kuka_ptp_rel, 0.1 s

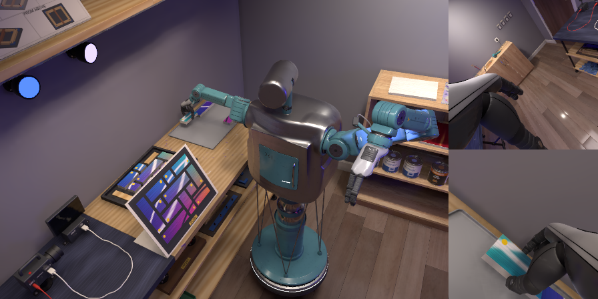R joints -50 28 91 74 53 -61 6, -108 -789 62, 0 0 -100, 6 -100 0, 28, tips 15 18 124, 15 77 126, 6 44 68. L joints 18 123 26 93 119 -85 16, 386 416 511, 0 0 -100, -100 0 0, 96, tips 15 12 123, 21 -106 124, 4 -106 125. Torso joints 313. Base. Camera 1155 610 1271, -58 -52 -63, -61 79 -9

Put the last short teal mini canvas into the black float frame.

R: PTP_REL {A1 0.35, A2 -1.43, A3 -0.50, A4 5.78, A5 -5.50, A6 -4.09, A7 10.13}
R: GRIP(13.2)
R: SET_middle({middle_x 0.0, middle_y 0.0, middle_z -1.4})
